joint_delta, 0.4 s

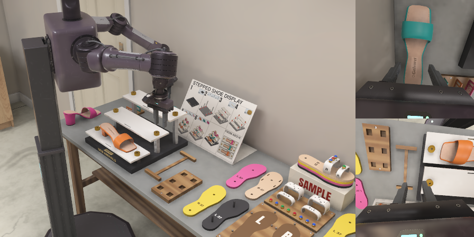R joints 98 51 -116 125 -71 -7 131, 359 -190 219, 0 0 -100, -51 86 0, 36. L joints 80 33 -119 58 -55 10 -129, 565 304 83, 0 0 -100, -94 -34 0, 68. Torso joints 878. Base. Camera -200 -1689 1106, 35 81 -48, 92 -39 1

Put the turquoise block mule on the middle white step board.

R500500500501500500500500 L423437486378554529480500 B500500500
